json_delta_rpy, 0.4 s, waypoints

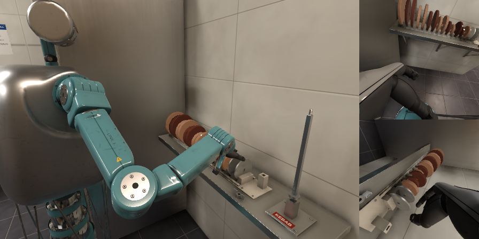R 491 -515 144, 69 -42 -59, 48 87 -5, 11, tips 15 29 124, 15 65 125, 6 43 74. L 227 51 57, -29 -70 -65, -90 -3 44, 96, tips 15 12 123, 21 -106 124, 4 -106 125. Base. Camera -135 -791 509, 70 65 -31, 68 -73 -2

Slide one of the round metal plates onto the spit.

{"right": {"position": {"x": 9.2, "y": 18.2, "z": -42.6}, "rotation": {"roll": 4.2, "pitch": 1.3, "yaw": 10.3}, "thumb": {"thumb_x": 0.0, "thumb_y": 0.1, "thumb_z": 0.0}, "index": {"index_x": -0.1, "index_y": -0.3, "index_z": 0.0}, "middle": {"middle_x": 0.4, "middle_y": 0.1, "middle_z": 0.6}}, "left": {"position": {"x": -0.1, "y": 0.2, "z": -0.1}}}
